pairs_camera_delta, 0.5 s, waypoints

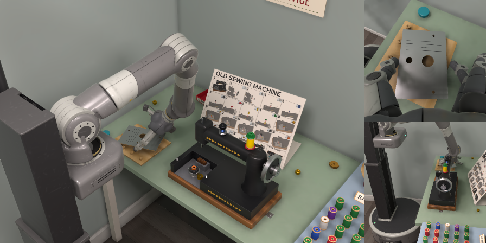R -162 63 2003, -59 47 66, 34 -60 72, 130, tips 0 -78 176, 30 122 159, 0 75 178, -30 123 159. Base. Camera 1321, -2 -78 -62

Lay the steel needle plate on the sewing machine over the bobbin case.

position x=-6 y=+0 z=+5 rotation rx=+0.1 ry=+0.1 rz=+0.0 grip=-1 thumb thumb_x=+0 thumb_y=+2 thumb_z=+1 index index_x=+0 index_y=+3 index_z=-3 middle middle_x=+0 middle_y=+1 middle_z=+0 ring ring_x=+0 ring_y=+3 ring_z=-3 | base forward=+0 left=+0 turn_left=+0.0
